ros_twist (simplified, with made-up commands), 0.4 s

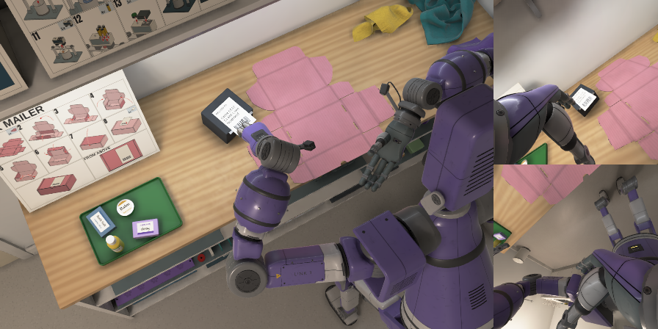R 262 116 296, -36 91 19, -30 8 -95, 96, tips 15 -12 123, 21 106 124, 4 106 125, -13 107 122. L 457 304 213, 0 0 -100, -100 0 0, 96, tips 15 12 123, 21 -106 124, 4 -106 125, -12 -107 122. Base. Camera 42 575 1367, 32 -18 -93, -47 -89 1

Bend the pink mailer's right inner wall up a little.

right_twist: {linear: {x: 0.379, y: -0.016, z: 0.059}, angular: {x: 0.36, y: 2.58, z: -1.44}}
right_gripper: {position: 0.096}
right_thumb: {thumb_x: 0.000, thumb_y: 0.000, thumb_z: 0.000}
right_index: {index_x: 0.000, index_y: 0.000, index_z: 0.000}
right_middle: {middle_x: 0.000, middle_y: 0.000, middle_z: 0.000}
right_ring: {ring_x: 0.000, ring_y: 0.000, ring_z: 0.000}
left_twist: {linear: {x: 0.000, y: 0.000, z: 0.000}, angular: {x: 0.00, y: 0.00, z: 0.00}}
left_gripper: {position: 0.096}
left_thumb: {thumb_x: 0.000, thumb_y: 0.000, thumb_z: 0.000}
left_index: {index_x: 0.000, index_y: 0.000, index_z: 0.000}
left_middle: {middle_x: 0.000, middle_y: 0.000, middle_z: 0.000}
left_ring: {ring_x: 0.000, ring_y: 0.000, ring_z: 0.000}
cmd_vel: {linear: {x: 0.000, y: 0.000}, angular: {z: 0.000}}
